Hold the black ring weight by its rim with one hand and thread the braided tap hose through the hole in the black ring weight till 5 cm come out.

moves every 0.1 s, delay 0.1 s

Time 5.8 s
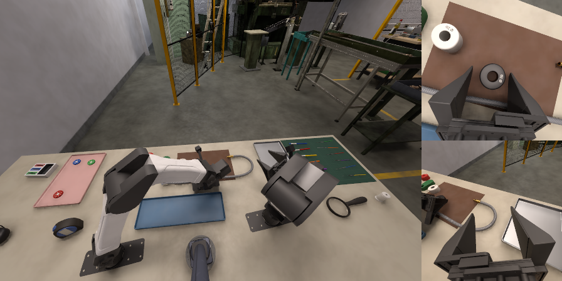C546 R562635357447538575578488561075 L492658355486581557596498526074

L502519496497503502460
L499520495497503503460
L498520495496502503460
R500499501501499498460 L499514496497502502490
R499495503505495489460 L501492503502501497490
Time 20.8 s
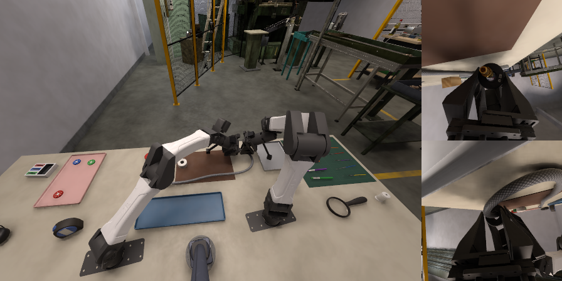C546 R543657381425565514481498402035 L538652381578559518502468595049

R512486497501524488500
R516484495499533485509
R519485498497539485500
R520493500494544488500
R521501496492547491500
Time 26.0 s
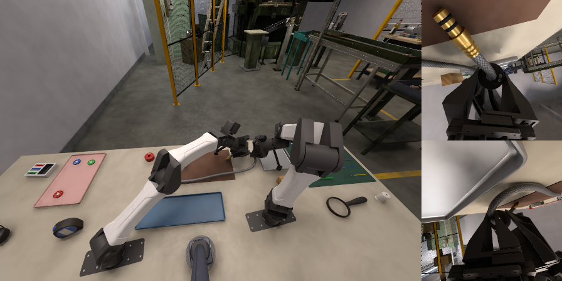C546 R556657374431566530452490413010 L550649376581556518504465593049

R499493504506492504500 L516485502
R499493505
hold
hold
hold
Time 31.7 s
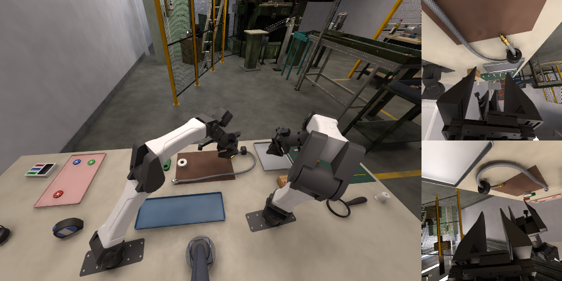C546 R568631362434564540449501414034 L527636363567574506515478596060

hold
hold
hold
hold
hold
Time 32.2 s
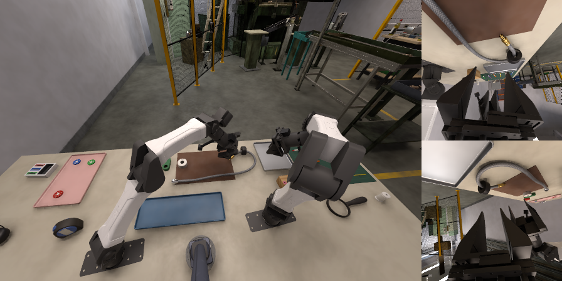C546 R568631362434564540449501414034 L527636363567574506515478596060

hold
hold
hold
hold
hold
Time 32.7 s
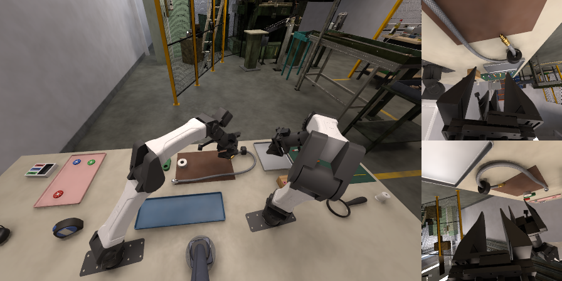C546 R568631362434564540449501414034 L527636363567574506515478596060

done
